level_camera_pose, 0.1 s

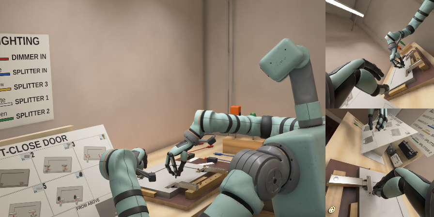R 39 412 1278, -6 100 -2, -97 -6 -23, 0, tips 13 33 105, 17 41 105, 3 48 106. L -67 343 1091, 12 77 63, -14 64 -75, 22, tips 13 -22 104, 18 -56 105, 4 -57 106. Base. Camera 490, 0 15 99, 100 2 0
R510603569494600498403494477000t500500500i500500500m500500500 L483586523512577563486564425022t500500500i500500500m500500500 B500500500

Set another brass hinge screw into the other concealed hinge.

R509605570494600498403493478000t499504499i500504500m500497499
